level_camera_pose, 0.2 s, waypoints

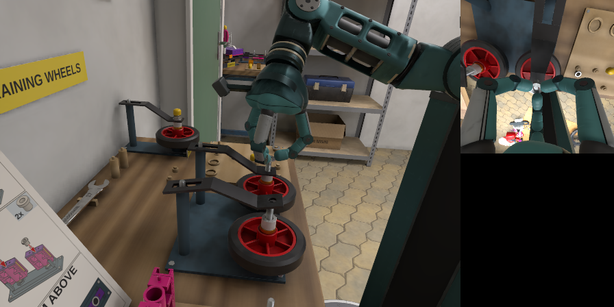R 77 231 460, -4 100 -5, 46 6 89, 16, tips 0 -17 137, 13 7 136, -14 8 136. Base. Camera 329, 2 43 90, 100 -4 0
R519558365496600495546506589016t500500500i500500500m500500500 B500500500

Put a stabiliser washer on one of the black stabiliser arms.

R519559365496600495546506589001t500502498i497497498m504496497
